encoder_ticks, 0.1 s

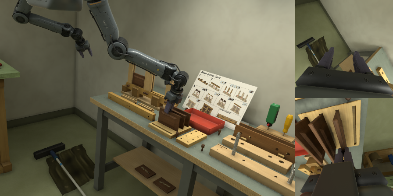R joints 22 6 46 57 20 -87 27, 421 -491 915, 0 26 -97, -100 0 0, 8. L joints -12 48 -18 109 -9 -56 -79, 454 395 1038, 57 23 -79, 68 -67 30, 58. Torso joints 776. Base. Camera -628 -1287 1452, 69 64 -34, 70 -70 12
2297,2115,2574,2692,2270,1064,2350,8,1909,2596,1843,3286,1943,1413,1153,58,776,0,0,2048

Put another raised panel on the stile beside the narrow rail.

2285,2110,2556,2740,2283,1023,2351,0,1909,2596,1842,3286,1944,1413,1153,58,776,0,0,2048
